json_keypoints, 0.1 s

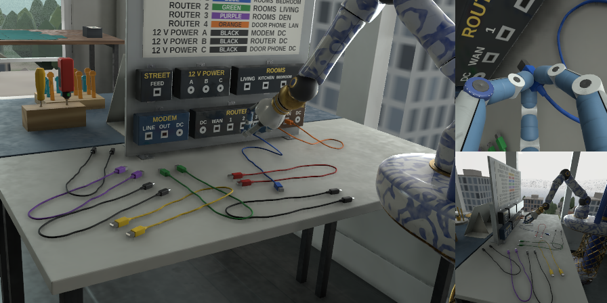R 597 282 890, 72 22 -66, -62 -21 -75, 5, tips 0 -6 144, 12 5 146, -12 4 146. Base. Camera -709 979 1315, 85 -41 -32, -41 -91 7
{"arm": {"points": [510.5, 255.3, 968.8, 604.9, 284.1, 899.4, 589.0, 278.9, 880.3], "thumb": [0.0, -5.8, 144.4], "index": [12.1, 4.8, 145.9], "middle": [-12.4, 4.4, 145.8]}, "base": [0.0, 0.0, 0.000]}

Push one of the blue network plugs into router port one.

{"arm": {"points": [528.5, 271.5, 963.8, 626.3, 286.9, 894.7, 609.8, 283.5, 875.4], "thumb": [0.0, 0.4, 141.2], "index": [-15.9, -3.2, 126.9], "middle": [15.5, -2.6, 127.8]}}
